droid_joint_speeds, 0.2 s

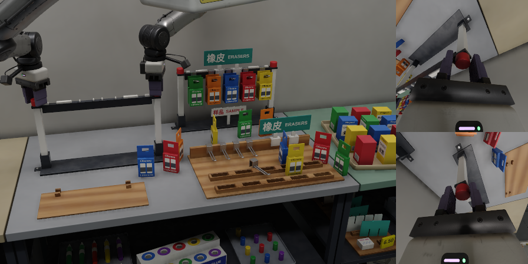R joints 58 29 -110 113 48 -72 -126, 318 -88 1097, 0 0 -100, -67 74 0, 32. L joints 45 36 -69 83 56 -78 146, 517 231 1096, 0 0 -100, 98 20 0, 36. Torso joints 718. Base. Camera -715 779 1583, 63 -65 -43, -72 -70 0

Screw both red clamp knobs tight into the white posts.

[-0.01, 0.00, 0.01, 0.00, 0.00, -0.01, 0.00, 0.76, 0.01, -0.01, 0.00, -0.01, -0.01, -0.01, 0.03, 0.76, 0.000, 0.000, 0.000, 0.00]
